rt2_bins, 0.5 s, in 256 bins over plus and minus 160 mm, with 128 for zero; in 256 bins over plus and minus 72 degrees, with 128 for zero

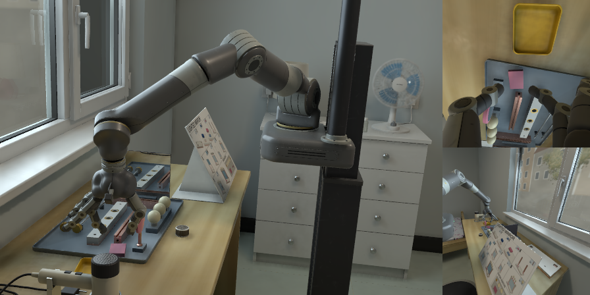R 515 465 88, 2 -17 -98, 99 13 -1, 50, tips 0 -38 176, 30 123 159, 0 36 178, -30 125 157. Base. Camera 86 1724 653, 12 -96 -25, -99 -14 5

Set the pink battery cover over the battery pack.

0 127 128 125 128 129 129 171 128 128 128 128 128 128 128 128 128 128 128 128 128 128 128
